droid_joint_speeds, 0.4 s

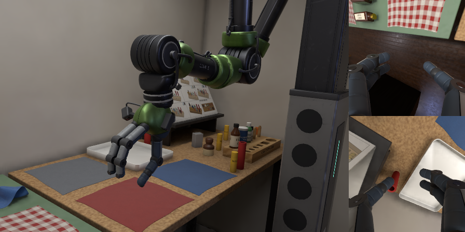R joints -21 13 79 -39 -83 -103, 557 -114 984, -1 -1 -100, -58 81 0, 46, tips 0 -32 146, 12 31 147, -12 31 146. L joints 88 -16 115 0 -107 0, 94 553 1002, 2 52 -86, -3 -86 -52, 60, tips 0 39 145, 12 -38 146, -12 -38 146. Torso joints 845. Base. Camera -294 959 1226, 58 -80 -19, -80 -60 6

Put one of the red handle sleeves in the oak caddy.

[0.12, 0.46, -0.86, -0.05, 0.38, 0.17, 0.63, 0.000, 0.000, 0.000, 0.000, 0.000, 0.000, 0.000, 0.000, 0.000, 0.00, 0.00, 0.00, 0.00, 0.00, 0.00, 0.52, 0.000, 0.000, 0.000, 0.000, 0.000, 0.000, 0.000, 0.000, 0.000, 0.000, 0.000, 0.000, 0.000]
